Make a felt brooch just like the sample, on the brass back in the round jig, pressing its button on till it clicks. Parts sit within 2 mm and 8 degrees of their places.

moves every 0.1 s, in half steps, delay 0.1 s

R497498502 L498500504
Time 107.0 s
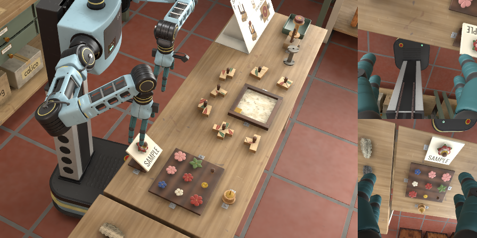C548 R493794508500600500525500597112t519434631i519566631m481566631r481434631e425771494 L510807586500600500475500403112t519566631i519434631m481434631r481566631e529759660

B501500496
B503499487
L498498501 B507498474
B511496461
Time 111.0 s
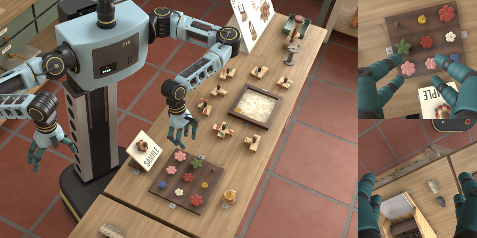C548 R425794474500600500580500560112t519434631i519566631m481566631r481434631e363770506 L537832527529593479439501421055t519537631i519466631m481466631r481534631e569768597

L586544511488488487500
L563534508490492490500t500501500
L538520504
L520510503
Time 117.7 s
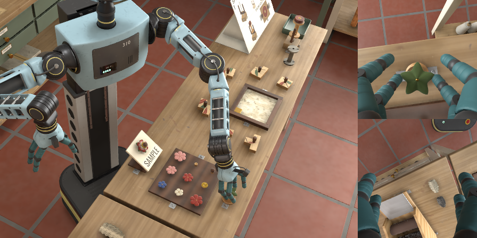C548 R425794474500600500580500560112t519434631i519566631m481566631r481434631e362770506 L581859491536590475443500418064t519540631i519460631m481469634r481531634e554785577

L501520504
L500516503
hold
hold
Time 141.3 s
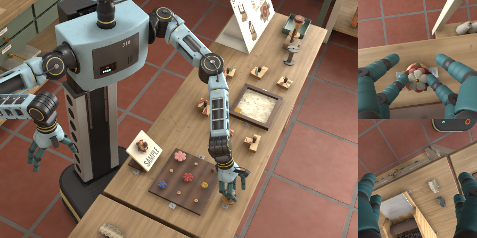C548 R425794474500600500580500560112t519434631i519566631m481566631r481434631e362770506 L581859491536590475443500418050t519533631i519467631m481480634r481521634e553784577

hold
Lt500496500i500504500m500492500r500508500
hold
Li500504500m500492500r500508500
Lm500494499r500506499
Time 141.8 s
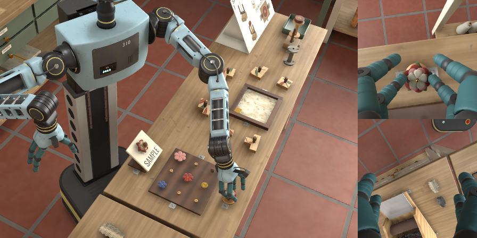C548 R425794474500600500580500560112t519434631i519566631m481566631r481434631e362770506 L581859491536590475443500418043t519529631i519470631m481473634r481528634e553785577

Lt500499500m500498498r500502498
hold
Lr500498498
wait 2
L499480506m500500499
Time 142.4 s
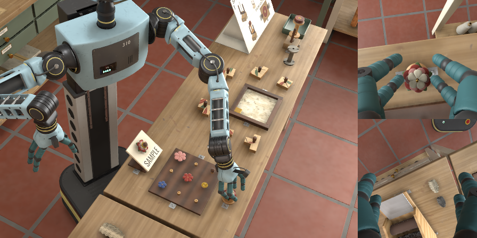C548 R425794474500600500580500560112t519434631i519566631m481566631r481434631e362770506 L581859491536590475443500418041t519528631i519471631m481471632r481528631e553784577

L492462509
L464452522
L430458537
L398482554
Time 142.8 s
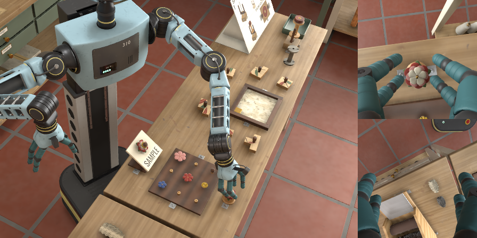C548 R425794474500600500580500560112t519434631i519566631m481566631r481434631e362770506 L578854492536590475443500418041t519528631i519471631m481471631r481528631e557780580

L386508561
L400546553
L426574541
L455582524e486532491
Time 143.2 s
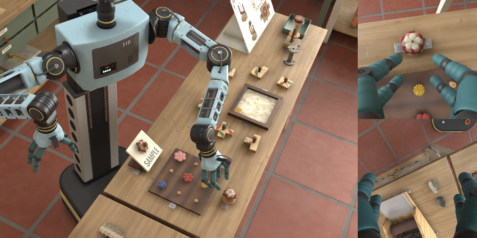C548 R425793475500600500580500560112t519434631i519566631m481566631r481434631e362770506 L562856500537590475443500418041t519528631i519471631m481471631r481528631e560781584

L478570514
L492544509498500501500
hold
hold
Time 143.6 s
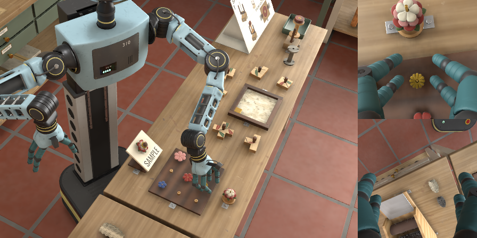C548 R425794474500600500580500560112t519434631i519566631m481566631r481434631e363771506 L558866502536590475443500418041t519528631i519471631m481471631r481528631e558784583

L500500503
hold
hold
Lm500505501r500495501
Lm500505502r500495502
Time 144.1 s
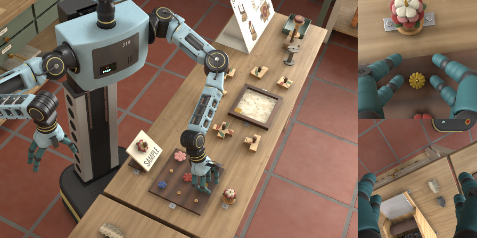C548 R425794474500600500580500560112t519434631i519566631m481566631r481434631e363771506 L558867502536590475443500418041t519528631i519471631m481471631r481528631e558784583

hold
Lm500505502r500494501
Lm500505501r500494501
Lm500505501r500494500
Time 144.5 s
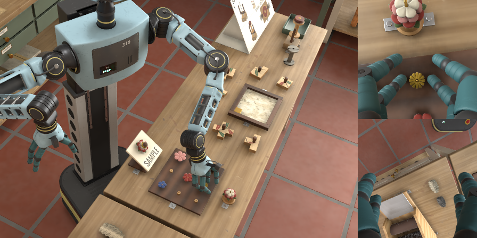C548 R425794475500600500580500560112t519434631i519566631m481566631r481434631e363771506 L558866502536590475443500418041t519528631i519471631m481476633r481522633e559784583

Lm500506500r500492499
Lm500506500r500490498
Lr500490498
Lr500489497
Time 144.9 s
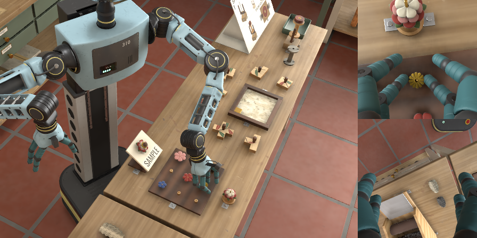C548 R425794474500600500580500560112t519434631i519566631m481566631r481434631e363771506 L558866502536590475443500418041t519528631i519471631m481479634r481516633e558784582

Lr500488496
hold
hold
L504486505
L505468504
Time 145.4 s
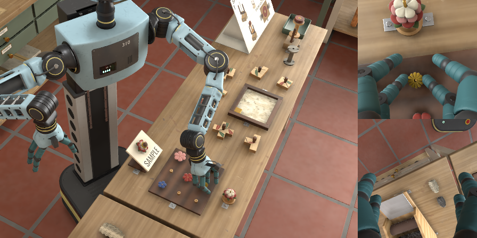C548 R424794474500600500580500560112t519434631i519566631m481566631r481434631e363771506 L557866502536590475443500418041t519528631i519471631m481479634r481515633e558784582

L518440497
L532422489m500505500
L561428472m500508499r500493498
L589448456m500510498r500494498
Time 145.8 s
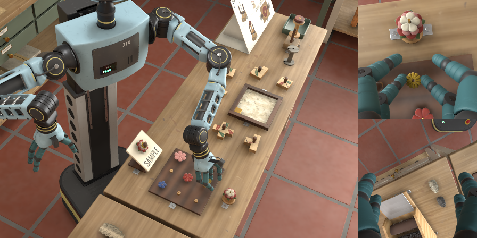C548 R425793475500600500580500560112t519434631i519566631m481566631r481434631e363771506 L562856500536590474443499418041t519528631i519471631m481476635r481512632e560779584

L605472446r500495498
L602492449
L580508463m499509498
L553518478499500498500
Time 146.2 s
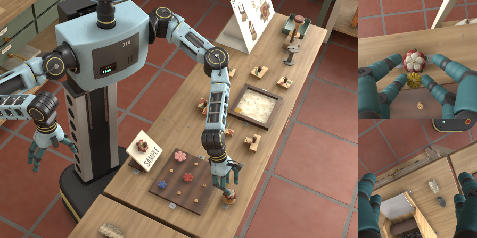C548 R425794474500600500580500560112t519434631i519566631m481566631r481434631e363771506 L577854492535590475443500418041t519528631i519471631m481478635r481513632e556781579

L528516491
hold
hold
hold
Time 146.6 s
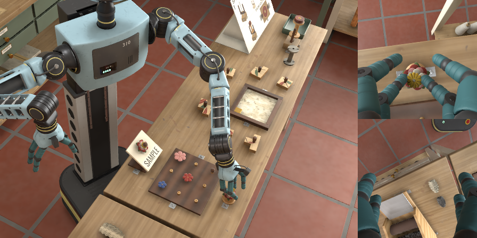C548 R425794474500600500580500560112t519434631i519566631m481566631r481434631e363770506 L581856490536590475443500418041t519528631i519471631m481478635r481513632e554783577

hold
L497502502
L494504499
L494508499
L496508501
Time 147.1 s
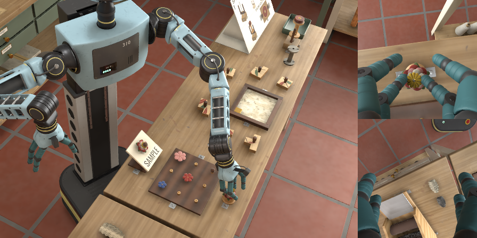C548 R425794474500600500580500560112t519434631i519566631m481566631r481434631e363770506 L580856490536590475443500418041t519528631i519471631m481478635r481513632e553783577

L498508501
L500506503
L500504503
hold
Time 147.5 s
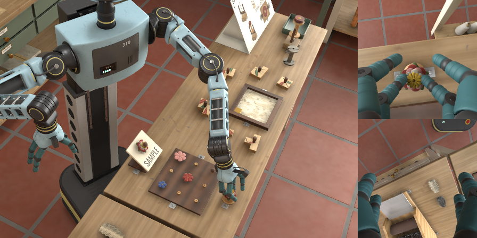C548 R425794474500600500580500560112t519434631i519566631m481566631r481434631e363770506 L580858490536590475443500418041t519528631i519471631m481478635r481513632e553784576

hold
Lr500494498
Lt500505501i500495502m500501500r500502501
Lt500518503i500483503m500484502r500521504
Lt500526502i500474502m500466499r500541502
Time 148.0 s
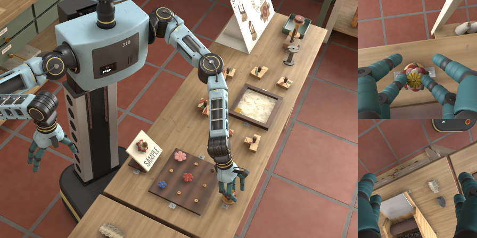C548 R425794474500600500580500560112t519434631i519566631m481566631r481434631e363771506 L580858490536590475443500418046t519531632i519469632m481477635r481515633e553784576

Lt500531499i500468499m500459496r500546498
Li500476497m500468494r500537495
Lt500512497r500521495
hold
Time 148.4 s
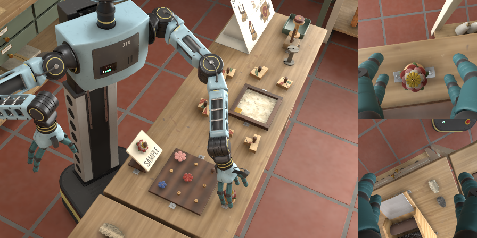C548 R425794474500600500580500560112t519434631i519566631m481566631r481434631e363771506 L580858489536590475443500418110t519564632i519438632m481439633r481560633e553784576

hold
L499492506t500495500i500505500m500505500r500495500
L497486510t500488500i500512500m500512500r500489500
L493482518t500488500i500512500m500512500r500489500
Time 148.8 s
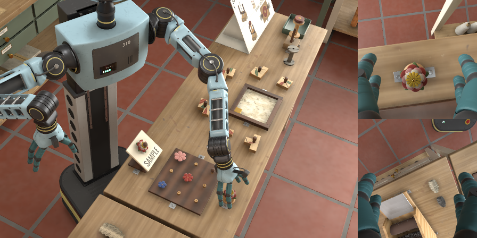C548 R425794474500600500580500560112t519434631i519566631m481566631r481434631e363770506 L580857490536590475443500418110t519563631i519437631m481437631r481563632e553784577

L490480527t500489499i500511499m500511499r500490499
L486484541t500489500i500511500m500511500r500490500
L480486550t500488494i500511496m500511496r500489499
L476490558t500487488i500512490m500512490r500489493
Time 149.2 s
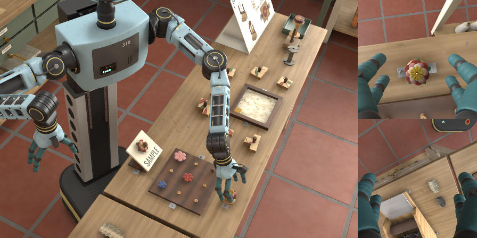C548 R425794474500600500580500560112t519434631i519566631m481566631r481434631e363770506 L578855494536590475443500418080t519547631i519451631m481451631r481550631e559781582

L474494565t500483483i500515485m500515485r500488488
L473498570t500487486i500515484m500515484r500484483
L472500573t500490489i500512487m500512487r500486485
L470504573t500492494i500509491m500509491r500489489
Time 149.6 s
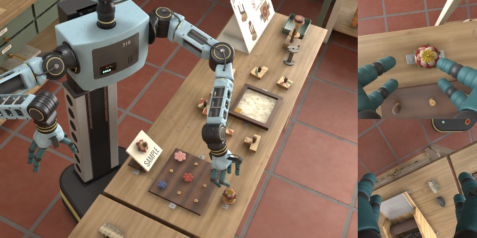C548 R425794474500600500580500560112t519434631i519566631m481566631r481434631e363770506 L574854503537589474443500418043t519528614i519469616m481469616r481533619e565778590

L471510572t500498498i500507495m500508495r500492493
L474516565t500497499i500502498m500502498r500494496
L478522557i500503499m500503499r500498498
L482526543i500502499m500502499r500498499
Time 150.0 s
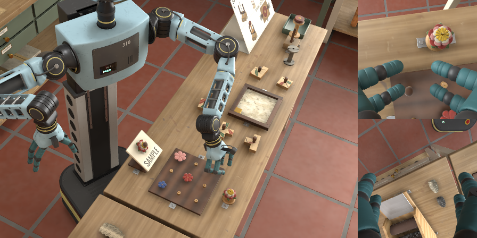C548 R425794474500600500580500560112t519434631i519566631m481566631r481434631e363771506 L570855514536590474443500418032t519523610i519476610m481476610r481524610e569778597

L488528531e504506512
L493526520e501506504
L497522512e499504498
L498514507
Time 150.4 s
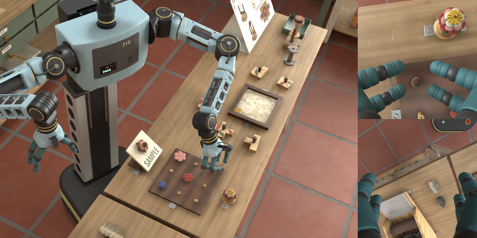C548 R425794474500600500580500560112t519434631i519566631m481566631r481434631e363770506 L568860518536590475443500418029t519522609i519478609m481478609r481523609e569779599

hold
hold
hold
hold
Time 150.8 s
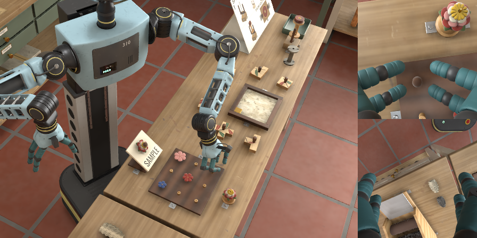C548 R425794474500600500580500560112t519434631i519566631m481566631r481434631e363771506 L568861519536590475443500418029t519522609i519478609m481478609r481522609e569779599

L501508502
L501518502
L501530502
L501536502
L501534502
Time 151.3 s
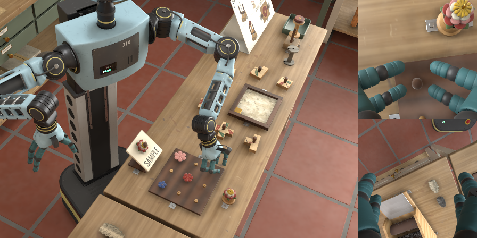C548 R425794474500600500580500560112t519434631i519566631m481566631r481434631e363771506 L568865519536590475443500418029t519522609i519478609m481478609r481522609e568781598

L500528503
hold
hold
L500502503
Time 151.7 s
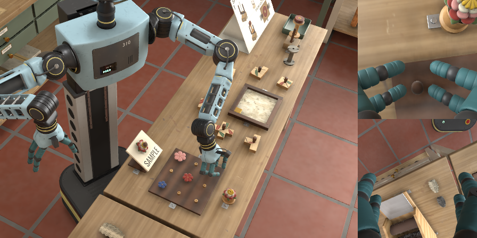C548 R425794474500600500580500560112t519434631i519566631m481566631r481434631e363771506 L568869519536590475443500418029t519522609i519478609m481478609r481522609e568783597

hold
hold
Lt500495500i500505500m500505500r500495500
hold
Lt500495500i500505500m500505500r500495500
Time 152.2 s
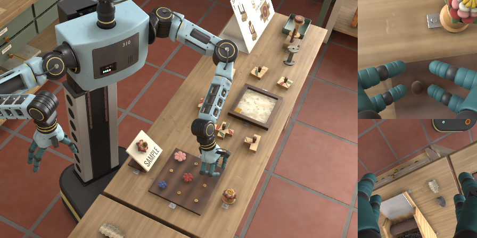C548 R425794474500600500580500560112t519434631i519566631m481566631r481434631e363771506 L568869519536590475443500418022t519519609i519481609m481481609r481519609e568783597

Lt500495500i500505500m500505500r500495500
Lt500495500i500505500m500505500r500495500
Lt500495500i500505500m500505500r500495500
Lt500495500i500505500m500505500r500495500
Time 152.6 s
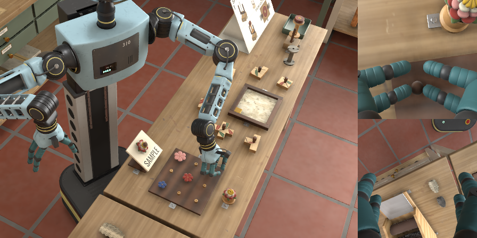C548 R425794474500600500580500560112t519434631i519566631m481566631r481434631e363771506 L568869519536590475443500418011t519513609i519486609m481486609r481514609e568783597

Lt500495500i500505500m500499500r500500499
Lt500495500i500505500m500499500
Lt500495500i500505500r500501499
Lt500496500i500505500
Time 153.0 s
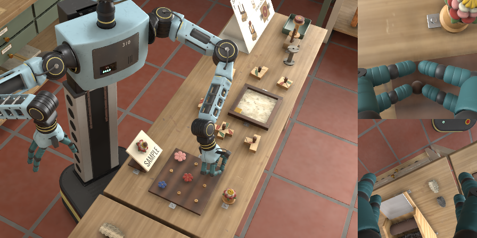C548 R425794474500600500580500560112t519434631i519566631m481566631r481434631e363771506 L568869519536590475443500418000t519507609i519492609m481486610r481515609e568783597

Lt500500499i500501499m500502499r500498499
Lt500500498i500501498m500503498r500497498
Lr500497499
Lt500497498i500504497m500505497r500495498
Lt500498500i500502499m500503499r500497499
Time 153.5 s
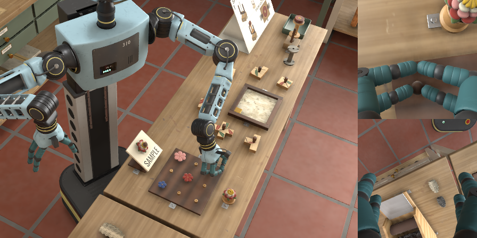C548 R425794474500600500580500560112t519434631i519566631m481566631r481434631e363771506 L568869519536590475443500418000t519506608i519493608m481488608r481512608e568783597

hold
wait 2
L501486502t500499499
L501468502
L505442494
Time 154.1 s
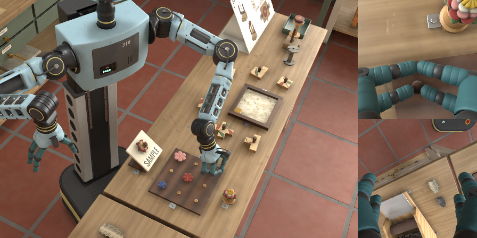C548 R425794474500600500580500560112t519434631i519566631m481566631r481434631e363771506 L568867519536590475443500418000t519506609i519493608m481488608r481512608e568782598

L510424483
L524426455
L539440426
L550462400
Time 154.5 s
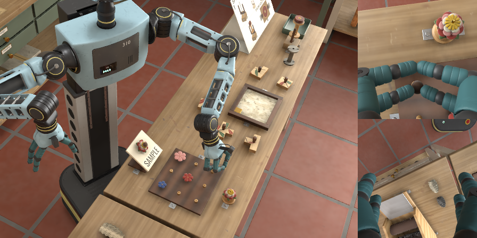C548 R425793475500600500580500560112t519434631i519566631m481566631r481434631e363771506 L571856513536590475443500418000t519506609i519493608m481488608r481512608e568778596

L554480389
L554494392
L548504404i500501499
L534514432
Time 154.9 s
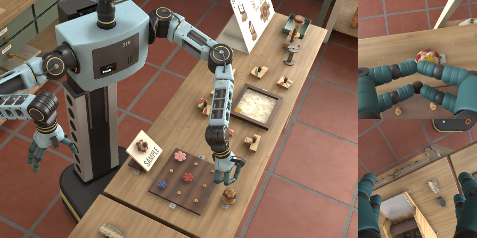C548 R425794474500600500580500560112t519434631i519566631m481566631r481434631e363771506 L580854495536590476443500418000t519506609i519493608m481488608r481512608e559781582

L522522459
L511518482
L505512494
hold
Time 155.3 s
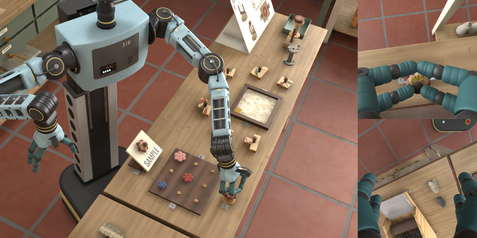C548 R425794474500600500580500560112t519434631i519566631m481566631r481434631e363771506 L582857490536590475443500418000t519506609i519493608m481488608r481512608e553784576

hold
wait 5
Li500502499
hold
hold
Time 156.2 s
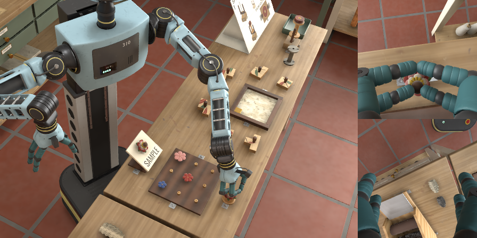C548 R425794474500600500580500560112t519434631i519566631m481566631r481434631e363771506 L582858490536590475443500418000t519506609i519493608m481489608r481512608e552784576

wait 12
L499500506
L499502506
L499506506
L498508504
L500510503
L500510503
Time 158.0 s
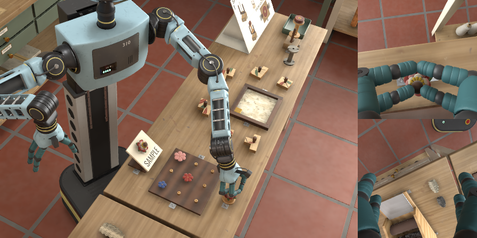C548 R425794474500600500580500560112t519434631i519566631m481566631r481434631e363771506 L582859490536590475443500418000t519506609i519493608m481489608r481512608e552785576

hold
hold
hold
hold
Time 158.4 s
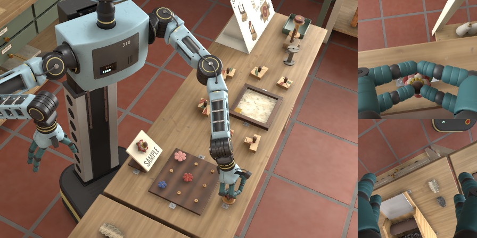C548 R425794474500600500580500560112t519434631i519566631m481566631r481434631e363771506 L582860490536590475443500418000t519506609i519493608m481489608r481512608e552785576

L500504503
L502508503
L502510503
L502512503
L501514502
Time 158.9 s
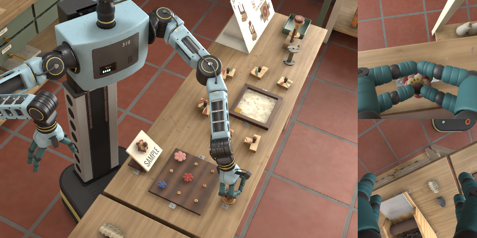C548 R424794475500600500580500560112t519434631i519566631m481566631r481434631e363771506 L582860490536590475443500418000t519506609i519493608m481489608r481512608e551786575

L501514502
L501516502
hold
L501516502
